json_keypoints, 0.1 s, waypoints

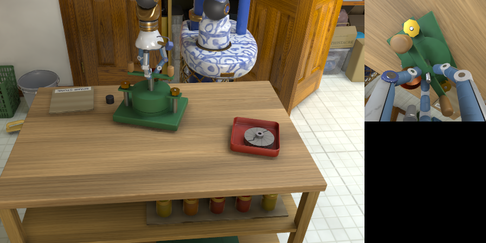R 472 -284 164, 7 2 -100, 22 -98 0, 21, tips 0 -16 145, 21 12 147, -14 8 146. Base. Camera 1572 -287 761, -80 8 -59, 9 100 2
{"arm": {"points": [463.5, -285.9, 283.4, 467.7, -263.5, 163.8, 476.7, -304.0, 163.7], "thumb": [0.0, -15.8, 145.4], "index": [21.1, 12.4, 147.1], "middle": [-13.8, 7.9, 145.7]}, "base": [0.0, 0.0, 0.000]}

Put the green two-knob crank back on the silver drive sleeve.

{"arm": {"points": [463.5, -286.0, 281.4, 469.0, -270.0, 161.8, 475.6, -297.5, 161.8], "thumb": [0.0, -16.8, 145.4], "index": [22.1, 12.4, 147.1], "middle": [-14.8, 7.9, 145.7]}, "base": [-0.4, -0.5, 0.000]}
